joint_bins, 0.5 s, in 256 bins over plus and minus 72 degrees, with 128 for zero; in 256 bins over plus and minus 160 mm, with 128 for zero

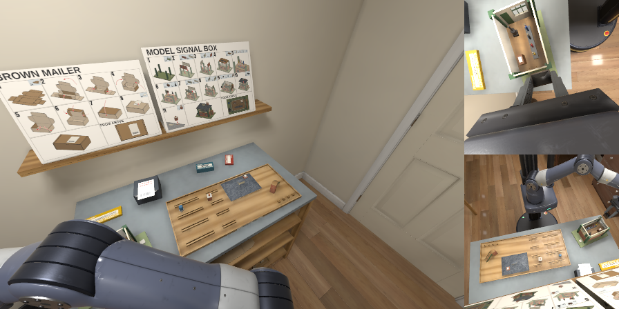R joints -58 61 38 -14 96 138, 406 461 183, 7 -35 -93, -98 -18 0, 38. Torso joints 516. Base. Camera 15 113 755, 68 -39 -62, -50 -87 0

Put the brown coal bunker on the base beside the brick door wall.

127 143 131 128 110 133 70 128 128 128 128
